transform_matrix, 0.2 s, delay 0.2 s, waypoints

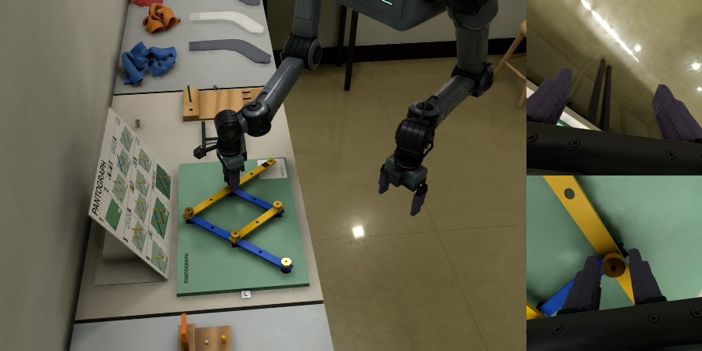R 463 -118 59, 0 0 -100, -27 -96 0, 35. L 242 308 167, 0 0 -100, 0 100 0, 94. Base. Camera 1195 891 1220, -48 -56 -67, -76 65 0
right matrix: 0.962 -0.273 -0.004 0.463 -0.273 -0.962 -0.004 -0.118 -0.003 0.005 -1.000 0.059; gripper: 0.035
left matrix: -1.000 0.000 0.000 0.242 0.000 1.000 0.000 0.308 0.000 0.000 -1.000 0.167; gripper: 0.094
base: 0.000 0.000 0.000

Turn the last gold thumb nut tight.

right matrix: 0.991 0.137 0.001 0.464 0.137 -0.991 -0.001 -0.118 0.000 0.001 -1.000 0.059
left matrix: -1.000 0.000 0.000 0.242 0.000 1.000 0.000 0.308 0.000 0.000 -1.000 0.168
base: -0.001 0.000 0.000
